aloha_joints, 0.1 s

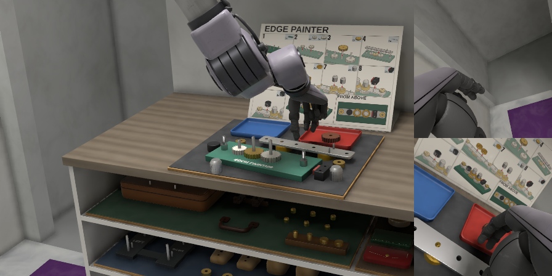R joints -10 31 84 9 -44 39, 411 -525 73, 0 1 -100, 87 -50 -1, 51, tips 15 13 124, 23 80 125, 5 80 125, -11 40 66, -27 38 59. L joints 22 23 85 23 -70 -2, 592 425 230, 0 0 -100, -100 0 0, 96, tips 15 12 123, 26 -105 124, 5 -106 125, -16 -106 122, -40 -102 103. Torso joints 623. Base. Camera -985 -478 599, 92 13 -36, 11 -99 -7
[0.383, 0.394, 1.482, 0.404, -1.226, -0.036, 1.00, 0.015, 0.012, 0.123, 0.026, -0.105, 0.124, 0.005, -0.106, 0.125, -0.016, -0.106, 0.122, -0.040, -0.102, 0.103, -0.171, 0.536, 1.472, 0.155, -0.769, 0.679, 0.54, 0.015, 0.013, 0.124, 0.023, 0.080, 0.125, 0.005, 0.080, 0.125, -0.011, 0.040, 0.066, -0.027, 0.038, 0.059, 0.623, 0.000, 0.000, 0.000]

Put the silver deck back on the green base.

[0.384, 0.394, 1.481, 0.405, -1.226, -0.036, 1.00, 0.015, 0.012, 0.123, 0.026, -0.105, 0.124, 0.005, -0.106, 0.125, -0.016, -0.106, 0.122, -0.040, -0.102, 0.103, -0.156, 0.522, 1.417, 0.151, -0.716, 0.652, 0.54, 0.015, 0.014, 0.124, 0.024, 0.080, 0.125, 0.005, 0.080, 0.125, -0.011, 0.040, 0.065, -0.027, 0.037, 0.059, 0.623, 0.000, 0.000, 0.000]
